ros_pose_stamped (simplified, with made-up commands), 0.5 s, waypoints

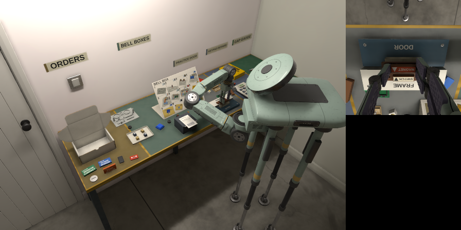R 288 -399 81, 0 0 -100, 77 63 0, 51. Base. Camera 525 1126 1221, 8 -75 -65, -100 -9 -2
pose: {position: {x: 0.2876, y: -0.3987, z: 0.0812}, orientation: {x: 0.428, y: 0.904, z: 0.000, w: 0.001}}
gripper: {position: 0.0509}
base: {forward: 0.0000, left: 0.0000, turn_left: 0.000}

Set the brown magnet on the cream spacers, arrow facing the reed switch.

pose: {position: {x: 0.2876, y: -0.3989, z: 0.0700}, orientation: {x: 0.424, y: 0.906, z: 0.000, w: 0.001}}
gripper: {position: 0.0427}
base: {forward: -0.0002, left: 0.0000, turn_left: 0.000}
